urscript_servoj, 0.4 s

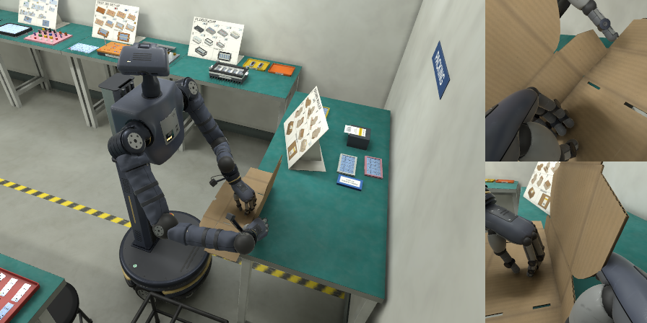R joints 37 22 -12 68 82 -96 -38, 542 -167 858, -40 42 -81, 52 84 18, 96, tips 15 -12 123, 21 106 124, 4 106 125, -13 106 122, -28 104 102. L joints 28 8 -55 107 3 -83 39, 477 -54 817, 7 -3 -100, -93 35 -8, 15, tips 15 -35 123, 21 -67 127, 4 -63 126, -12 -62 122, -28 -64 109. Torso joints 674. Base. Camera 773 -1026 1956, -23 73 -65, 94 34 5
servoj([0.6499, 0.3798, -0.2041, 1.1827, 1.4379, -1.6702, -0.6546]) # right
rq_move(0) # right
set_thumb([0.015, -0.012, 0.123]) # right
set_index([0.021, 0.106, 0.124]) # right
set_middle([0.004, 0.106, 0.125]) # right
set_ring([-0.013, 0.106, 0.122]) # right
set_little([-0.028, 0.104, 0.102]) # right
servoj([0.4876, 0.1433, -0.9525, 1.8708, 0.0552, -1.4466, 0.6744]) # left
rq_move(215) # left
set_thumb([0.015, -0.035, 0.123]) # left
set_index([0.021, -0.067, 0.127]) # left
set_middle([0.004, -0.063, 0.126]) # left
set_ring([-0.012, -0.062, 0.122]) # left
set_little([-0.028, -0.064, 0.109]) # left
set_torso([0.674])
set_base([0.000, 0.000, 0.0000])

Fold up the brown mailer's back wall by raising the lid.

servoj([0.6624, 0.4015, -0.2560, 1.2656, 1.3878, -1.6653, -0.8685]) # right
set_index([0.023, 0.104, 0.125]) # right
servoj([0.3846, 0.1962, -1.0065, 1.9198, -0.1913, -1.2807, 0.7882]) # left
rq_move(233) # left
set_thumb([0.015, -0.038, 0.122]) # left
set_index([0.021, -0.058, 0.124]) # left
set_middle([0.004, -0.059, 0.124]) # left
set_base([0.000, 0.000, -0.0005])
